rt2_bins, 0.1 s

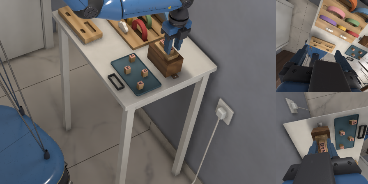R 529 -458 114, 0 0 -100, -97 24 0, 34. L 531 -41 255, 0 0 -100, 0 -100 0, 94. Base. Camera -508 -1109 1243, 53 39 -75, 68 -73 9

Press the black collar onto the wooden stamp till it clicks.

0 118 132 133 128 128 128 164 128 128 128 128 128 128 0 128 128 128
